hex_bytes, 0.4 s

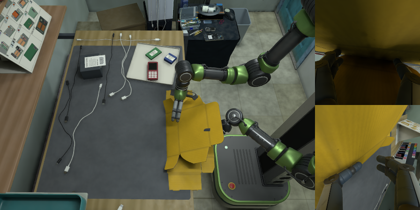R 80 1021 532, -17 64 -75, -13 -76 -63, 33, tips 0 -21 143, 12 29 146, -12 29 146. L 140 1071 464, -81 55 20, -20 7 -98, 121, tips 0 71 145, 12 -68 147, -12 -65 147. Base. Camera 1890, -1 86 51, 100 1 0

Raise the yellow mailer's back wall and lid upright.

8017C180E83D7DF80D8248007738098008008008008008008008047FB8008008002A18007F080580080F8008008137FF800800800
